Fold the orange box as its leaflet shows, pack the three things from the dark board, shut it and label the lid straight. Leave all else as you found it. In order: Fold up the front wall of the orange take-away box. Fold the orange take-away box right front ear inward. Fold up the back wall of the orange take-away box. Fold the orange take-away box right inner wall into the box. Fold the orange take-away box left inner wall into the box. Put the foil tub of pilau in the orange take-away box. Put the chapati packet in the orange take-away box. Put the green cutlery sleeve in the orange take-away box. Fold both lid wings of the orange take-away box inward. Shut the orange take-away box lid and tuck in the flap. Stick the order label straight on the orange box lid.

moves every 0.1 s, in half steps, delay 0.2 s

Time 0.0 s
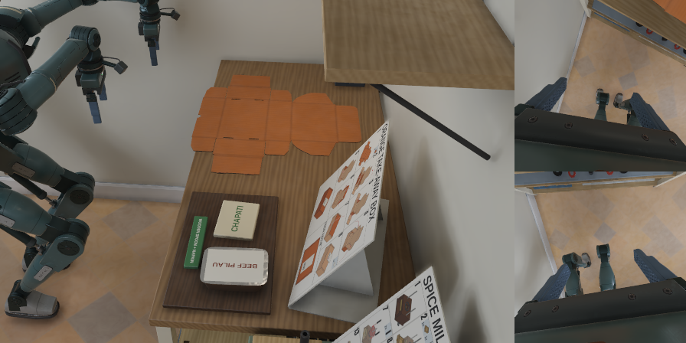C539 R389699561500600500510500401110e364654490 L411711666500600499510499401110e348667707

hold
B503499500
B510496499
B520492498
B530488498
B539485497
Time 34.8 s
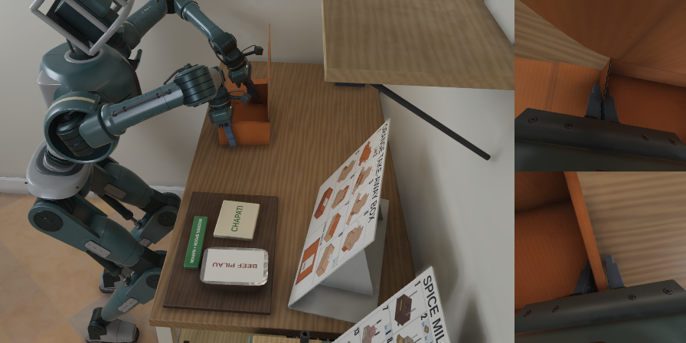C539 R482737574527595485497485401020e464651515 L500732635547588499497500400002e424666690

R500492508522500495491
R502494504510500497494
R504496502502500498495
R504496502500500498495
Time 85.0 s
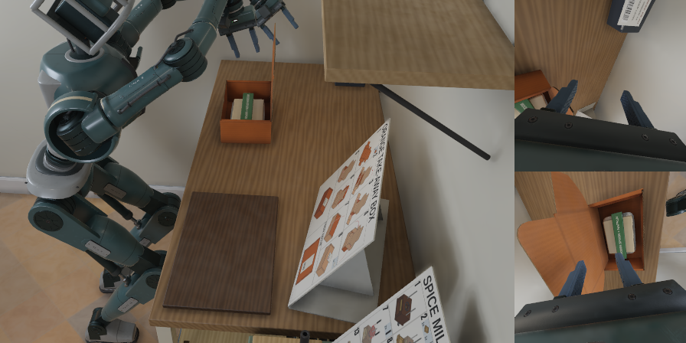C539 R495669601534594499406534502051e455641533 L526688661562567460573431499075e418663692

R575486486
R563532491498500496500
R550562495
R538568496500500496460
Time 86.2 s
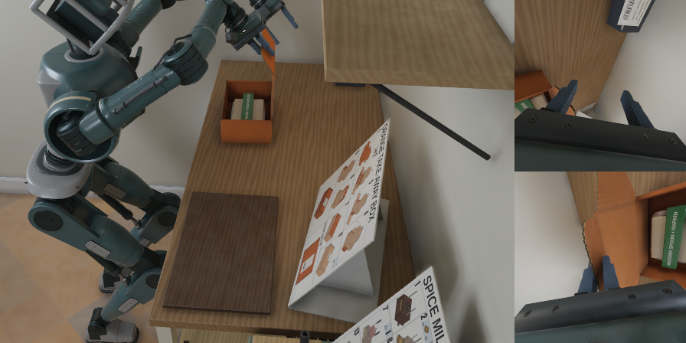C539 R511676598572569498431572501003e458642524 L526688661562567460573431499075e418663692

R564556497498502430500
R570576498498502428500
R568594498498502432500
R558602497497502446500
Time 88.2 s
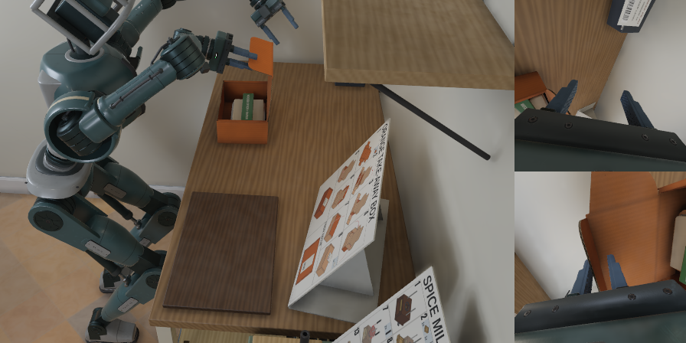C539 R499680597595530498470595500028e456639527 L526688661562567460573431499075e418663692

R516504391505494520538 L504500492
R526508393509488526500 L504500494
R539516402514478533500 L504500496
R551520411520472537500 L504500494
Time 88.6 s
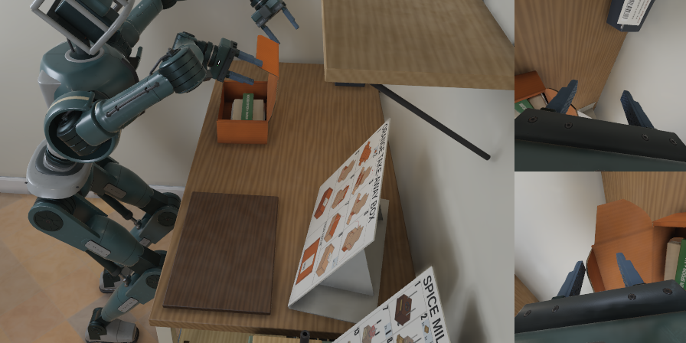C539 R502680577590543503456590501064e458639501 L527688660562567460573431499075e419663692

R557522413524468539500 L504500492
R558520419524470537500 L504500494
R573526448519476527500 L502500496
R583530480511484517500e507534488 L504500496
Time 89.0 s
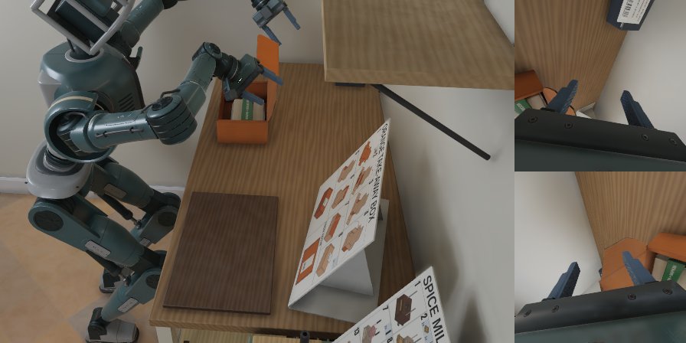C539 R514685558571564530433574502075e453652469 L528688659562567460573431499075e419663691

R556524499
R520506501500498502500
R500500500500500500500 L498498498
hold
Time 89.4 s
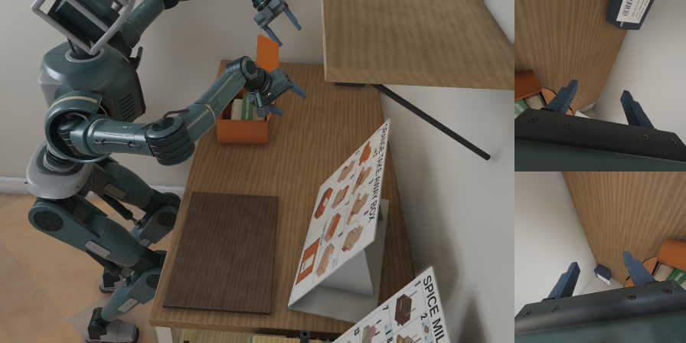C539 R525690555563567538427568501075e454657468 L528688659562567460573431499075e420663691

R500502502 L500500496
R499500514 L497502482
R499500524 L494504466
R497500526 L494502466
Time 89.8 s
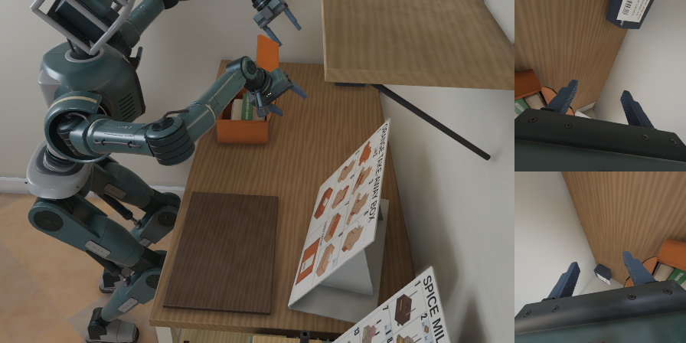C539 R525690556563567538427568501075e455657469 L528688657562567460573431499075e420663691

R495498522 L491500474
R489496515 L487498485
R481494513 L481498487
R471492517 L473496485
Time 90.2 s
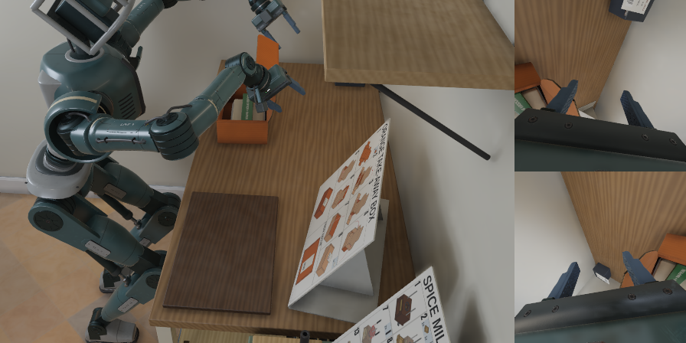C539 R524689560563568537427568501075e456656472 L526688652563567460572431498075e419662692

R463492520 L465496480
R461490526 L461494474
R460492530 L460496470
R462494534 L462498468
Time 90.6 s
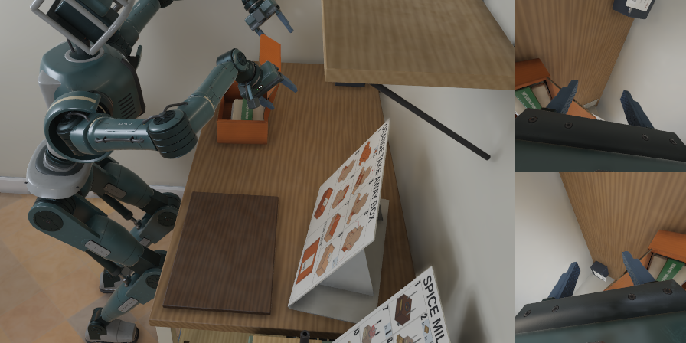C539 R517688563563568537427568500075e455654472 L519686650563567460572431498075e414663694

R468496536504498504513 L468498466496502506512
R480500543519488527500 L480500461482512529500e523482487
R492502548537476554514 L490506453467522556509e564474467
R504510546546476569500 L503512450456524570500e593482451
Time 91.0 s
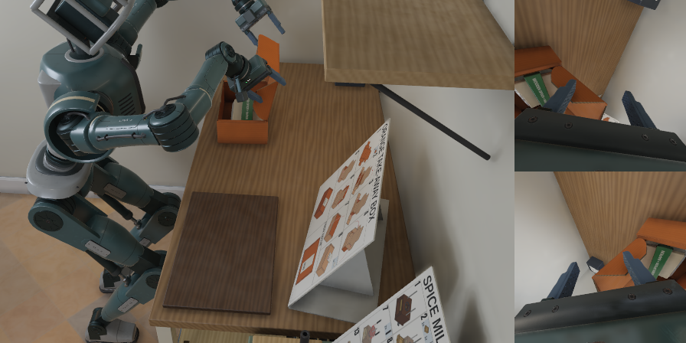C539 R510687570556571543422562501085e457654474 L512686643555570455578438499087e413662694

R510516543545482564488 L508516454459520566488
R502516536528490536500 L502514466474512537500
R487510525512496503478 L485510475490504503474
R461506516501500476500 L461506486497500478500
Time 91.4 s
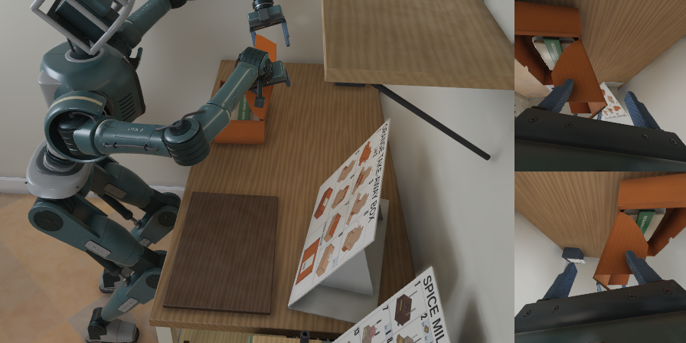C539 R512690579519570568403524502078e462666478 L513689634516570431597475498080e430660685

R446514507498500466484 L444510495498498466483
R442522503499500472500 L442522499498500470500
R448526501501500480495 L448528501499500478495
R458528500499500482500 L458530500501500482500
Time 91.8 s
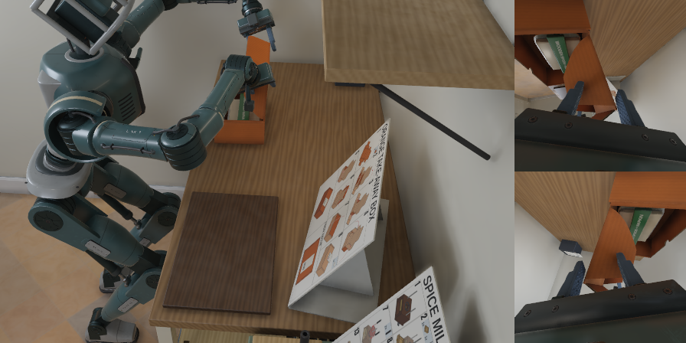C539 R502692581531565569409542501055e459665472 L503691632530564429590457499055e416666694

R464530498499500480496 L464530500499500482495
R468532498499500480500 L468532500499502482500
R472534501499500480495e497508490 L472534501499500482495
R476536501499500482500 L476536501499500480500
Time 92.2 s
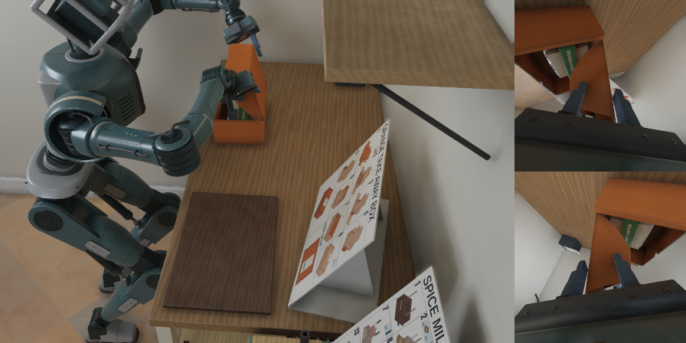C539 R494697581539560569416554501047e457665469 L496696632538560429584446499047e407671698

R478538501499500482500 L478538501499500480500
R482540499499502480500 L482538501499500480500
R486538499499502482500 L484538501501500482500
R492526500501500490500 L490524499501500490500
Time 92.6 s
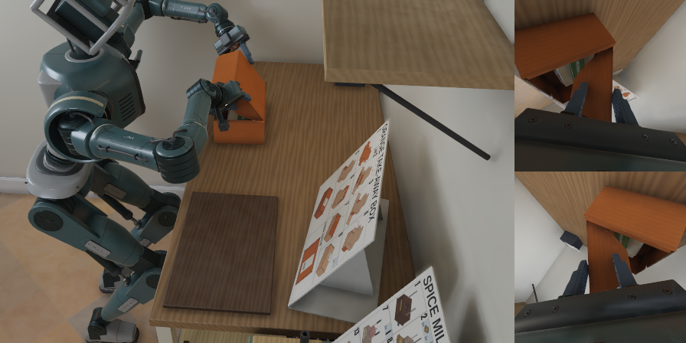C539 R488706581549553569426567501043e458671467 L490705633547553429574433499042e395678700

L498510500
R498504500500500500500
R498502502 L500500500500500500500
hold
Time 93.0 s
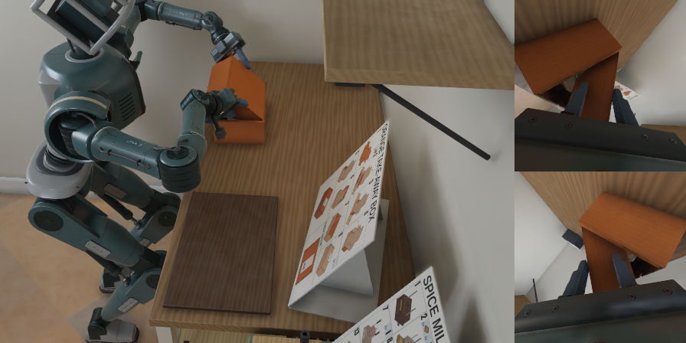C539 R487709580552551569429571501043e458675467 L489708633549551429571429499042e392679701

hold
R475476471498500504507 L502500502512510501500
R457452448493502510540 L502500504522518499500
R466442458487506523540 L500498502526520499500
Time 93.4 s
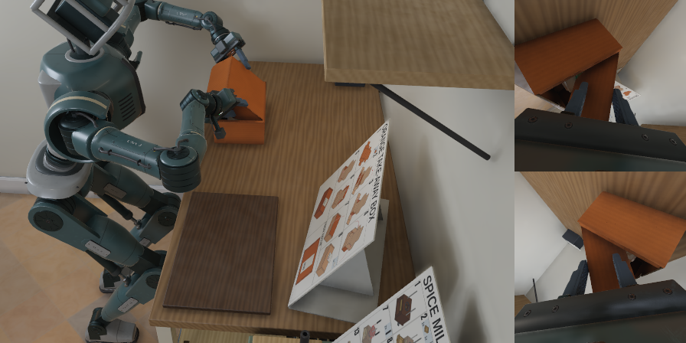C539 R485707578551552569428570501044e456673465 L489708633547553430571429494043e393679700

R483444483480508537540 L500500504524520499500
R492444502474510547533e512432543 L500502506524520499500
R490440507469510554500 L500502506526520499500
R487446523469510558511 L502500506524518501500e526478493
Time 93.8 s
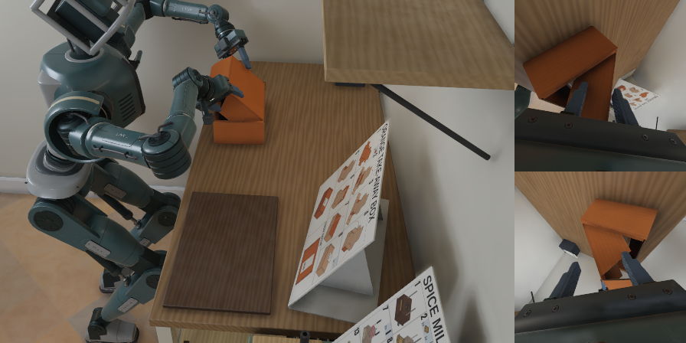C539 R481697573543567560416555498076e453662463 L489708634539563433568431474043e397677700

R485466551471510557500 L502502504514510501500
R486494575473510551500 L500502502504504500500
R487516591478510543500
R489530594482508533496
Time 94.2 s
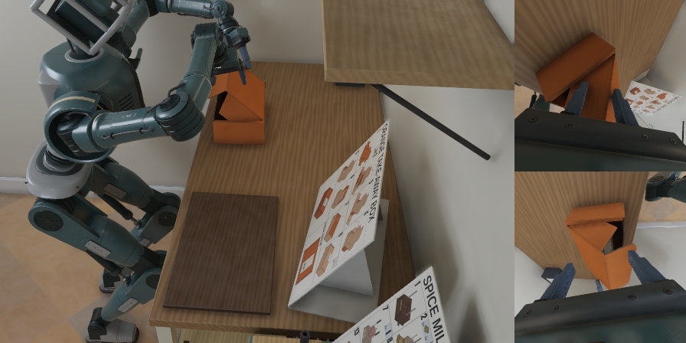C539 R478688583510592537401512497092e461649489 L489707635532572438564435458043e403673699

R492540582487506521500
R495548562491506510500
R498552540496504498500
R501550522499500488494
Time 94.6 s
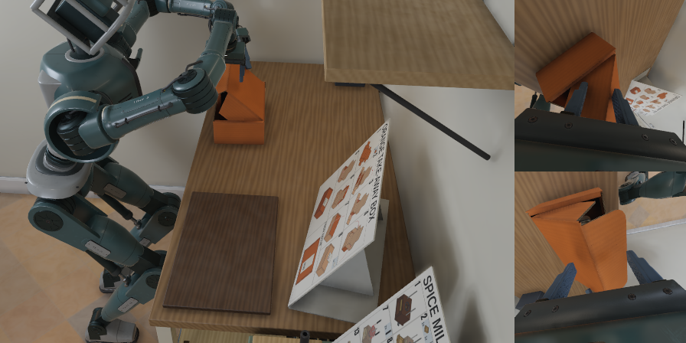C539 R476694598495596527400494502088e464650508 L489708635532572438564435458043e403673699

R504532508499500478500
R506520502500500470490 L498494504
R510514499500500462500 L493482516
R512514499500500458485 L487468527
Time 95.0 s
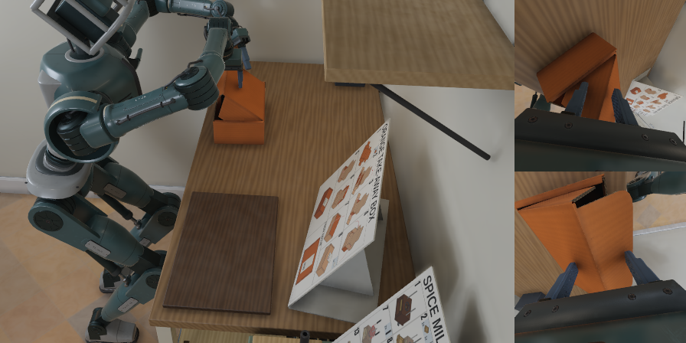C539 R476703603509596525400509503074e464651514 L489708635532572438564436458042e402673699

R514512499499500452500 L480458537
R512510499498500458500e479462511 L482460533
R506506498499500478500 L491476520
R504504500500500494500
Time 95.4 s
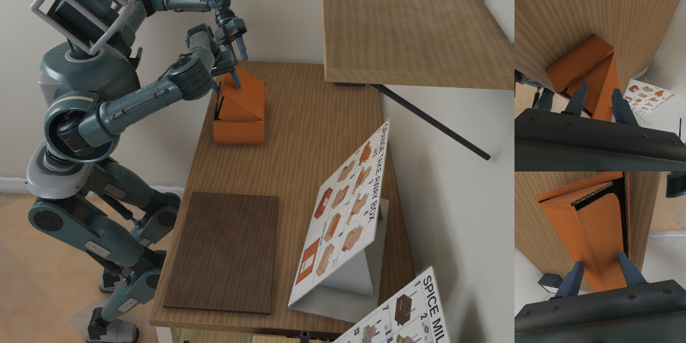C539 R478705603536590525407537502060e462645514 L486701641532572438564435459042e399674700

hold
hold
hold
R496510496498498492500 L511498521
R490520493499498486496 L522494543
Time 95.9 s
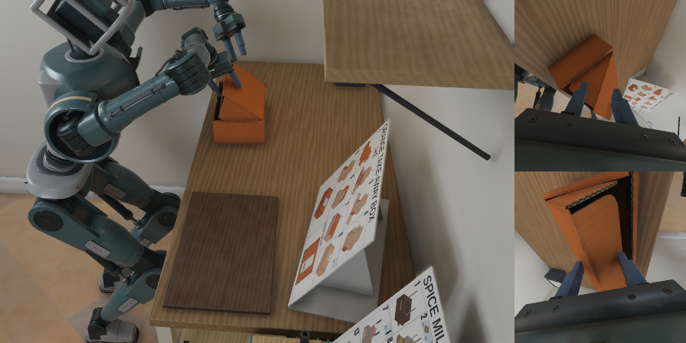C539 R479706602542587525409542502060e460642515 L485699643532572438564436458042e397674700

R488526495 L529492554500498500500
R486526495500500502512 L533494550502496498483
R480520497501500528500 L542498544504488494500
R474514499499500552521 L550502539505480488500
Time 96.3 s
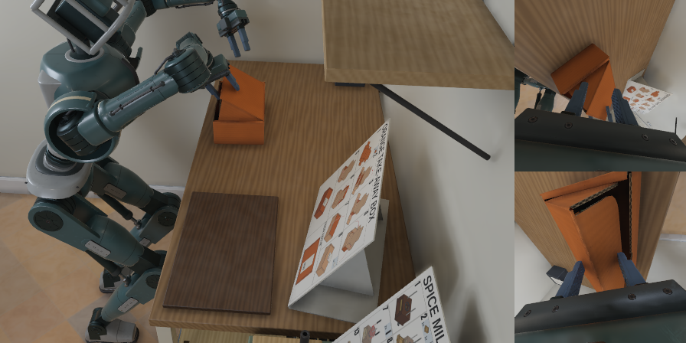C539 R477709602547585525412548501057e459642516 L489698650533572438564435459042e399674700

R476512501501500554500 L556508531507474484500
R478518501502500546500 L559512525507470482500
R484522499500500536500 L557512519507468482500
R488524499501500528500 L555510515509468482500e504492498
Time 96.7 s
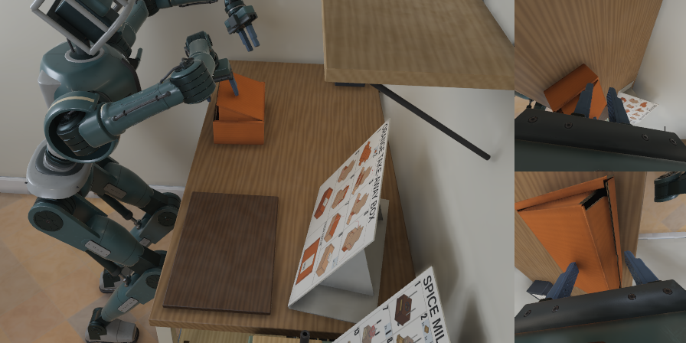C539 R473712602519595526402519501080e464651512 L501699659548571448564431466025e401674699

R492526500501500520500 L555512515509468480500
R496526500499500514500 L555512515509468480500
R498516502 L553514517507466482500
R500500500500498502460 L553510517507466482500
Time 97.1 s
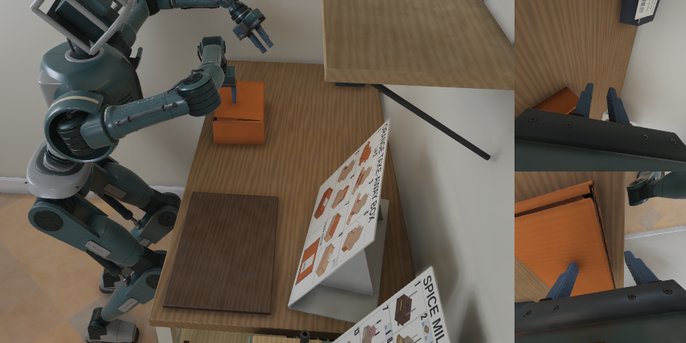C539 R471717602502597526400502501080e467657512 L513701663567566466561425477025e403672699

R509468490498482500460 L551510517509468482500
R519438477496464496460 L551512517509468482500
R532446464494446494464 L551510517509468480500
R538474454490432491500 L549510517509466480500
